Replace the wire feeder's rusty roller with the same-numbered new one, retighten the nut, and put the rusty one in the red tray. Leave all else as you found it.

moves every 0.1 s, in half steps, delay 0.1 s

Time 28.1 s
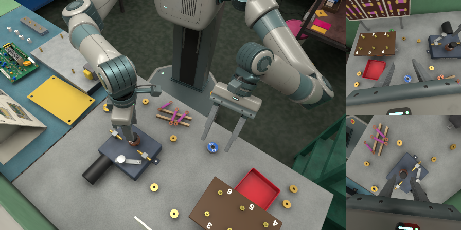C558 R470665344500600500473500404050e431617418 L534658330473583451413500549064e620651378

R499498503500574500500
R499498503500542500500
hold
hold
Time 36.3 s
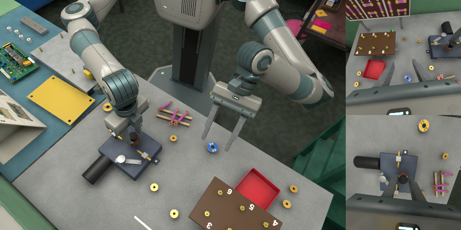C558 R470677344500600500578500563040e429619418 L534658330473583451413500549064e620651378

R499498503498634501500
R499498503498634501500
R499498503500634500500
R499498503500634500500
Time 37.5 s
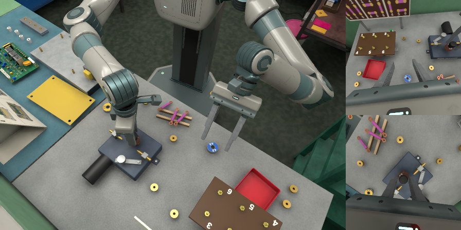C558 R470677344500600500477500403040e429624418 L534658330473583451413500549064e620651378

R499498503500572500460
R499496503500524500500
R501496504500480500500
R501496504500430500500
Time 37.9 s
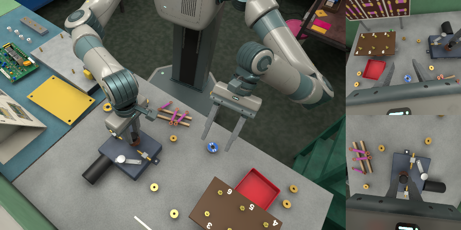C558 R470677344500600500443500418027e430624418 L534658330473583451413500549064e620651378

R501496504500394500500
R501496504502372499500
R501496504502364499500
R501494504500364500500
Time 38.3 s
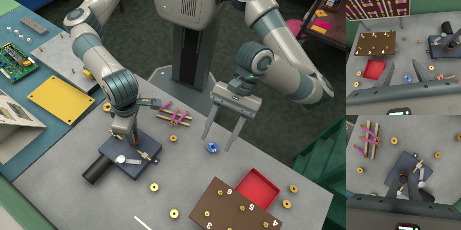C558 R470677344500600500501500400027e429623418 L534658330473583451413500549064e620651378

R502494506500364500500
R500494507500364500500
R500494507501362502500
R500494507501362502500
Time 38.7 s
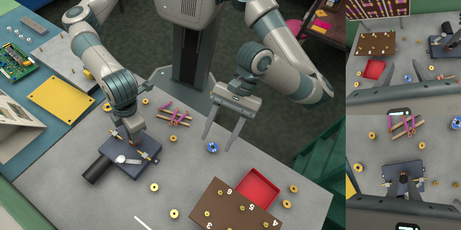C558 R470677344500600499575499433027e429621418 L534658330473583451413500549064e620651378

R500494507501362502500
R500494507501362502500
R500492507501364502500
R500492507501364502500e508496497
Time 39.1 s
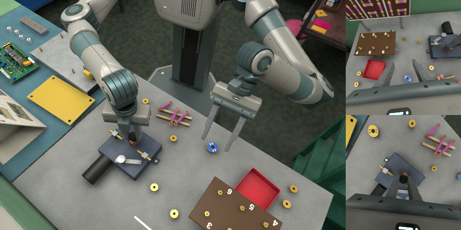C558 R470677344500600500599500511027e429619418 L534658330473583451413500549064e620651378

R500492507500364500500e509502499
R497492507500362500500
R497492507500362500500
R497492507498362501500
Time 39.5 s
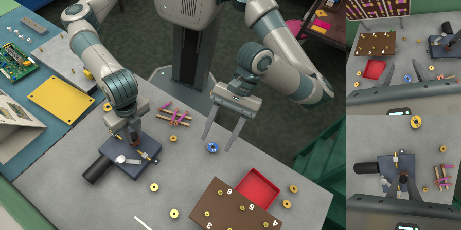C558 R470677344501600500559500581027e429619418 L534658330473583451413500549064e620651378

R497490507498364501500
R497490507500364500500
R499490506500364500500
R499490506500362500500
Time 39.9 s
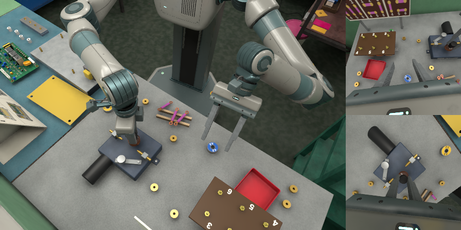C558 R470677344500600500480500598027e429618418 L534658330473583451413500549064e620651378

R499490506500362500500
R498490504500364500500
R498488504500364500500
R498488504500364500500
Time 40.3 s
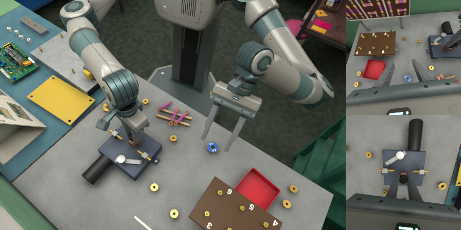C558 R470677344500600500414500551027e429617418 L534658330473583451413500549064e620651378

R498488504500368500500
R498488504500394500500
R499488506500424500500
R499488506500458500500
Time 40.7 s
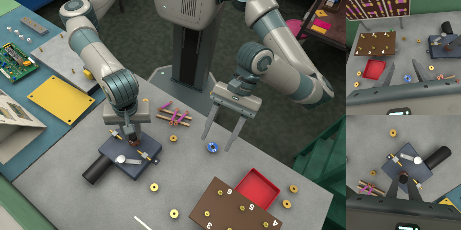C558 R470677344500600500402500479027e428616419 L534658330473583451413500549064e620651378

hold
hold
hold
R501488504500518500513
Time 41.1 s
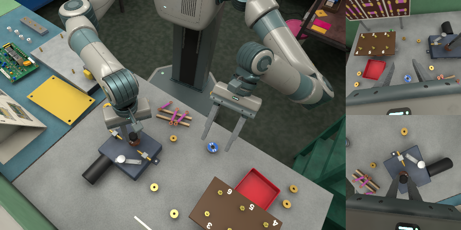C558 R470677344500600500406500467027e428616419 L534658330473583451413500549064e620651378

R501488504500540500500
R499494503500578500500
R498502501500608500500e507514500
R498502501500626500500
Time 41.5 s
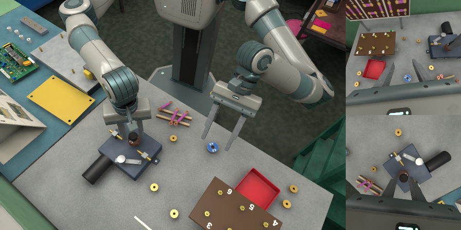C558 R470675344500600500400500497040e429616418 L534658330473582451413500549064e620651378

R499500503500632500500
R499500506500634500500
R499500506499634498500
R498500504499634498500
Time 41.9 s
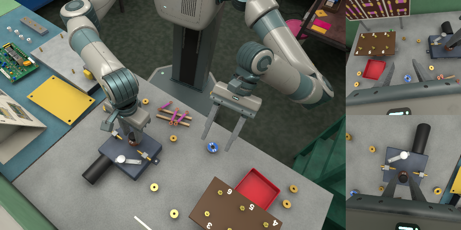C558 R470675344500600500429499570040e429617418 L534658330473583451413500549064e620651378

R499498503500634500500
R499498503500634500500
R499498503500634500500
R499500503498636501500
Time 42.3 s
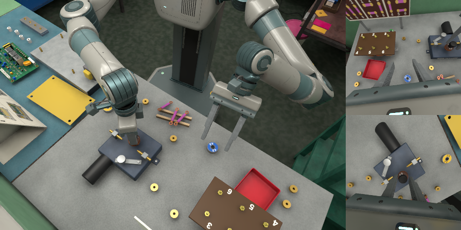C558 R470676344500600500504500600040e429617418 L534658330473583451413500549064e620651378

R499500503500636500500
R499498503500634500500e506512498
R499498503500634500500
R499498503498634501500
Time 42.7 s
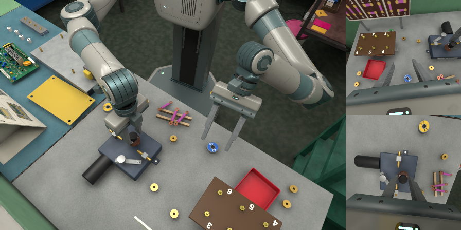C558 R470676344500600500577500564040e429619418 L534658330473583451413500549064e620651378

R499498503498634501500
R498498504498634501500
R498498504500634500500
R499498503500634500500
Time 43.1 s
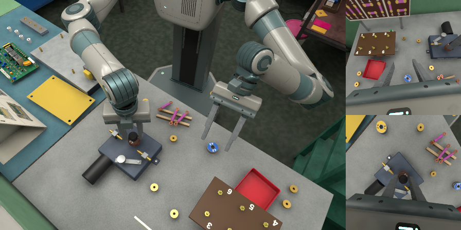C558 R470676344500600500599500487040e429619418 L534658330473582451413500549064e620651378

R499498503500634500500e510514498
R501498504500636500500
R499500503500636500500
R499498503498634501500
